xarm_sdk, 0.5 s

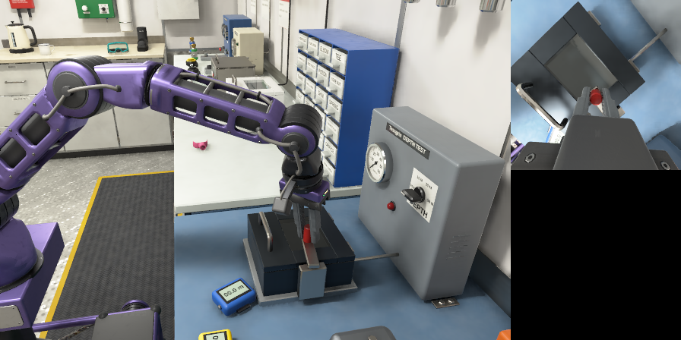R 649 -143 116, 19 18 -97, 68 -73 0, 18. Camera 433 -722 567, 17 88 -45, 98 -19 0
arm.set_servo_cartesian([649.2, -142.8, 116.3, -179.8, -14.9, 43.0])
arm.set_gripper_position(190)

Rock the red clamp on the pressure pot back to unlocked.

arm.set_servo_cartesian([692.8, -176.1, 116.4, -179.4, -15.3, 34.8])
arm.set_gripper_position(125)
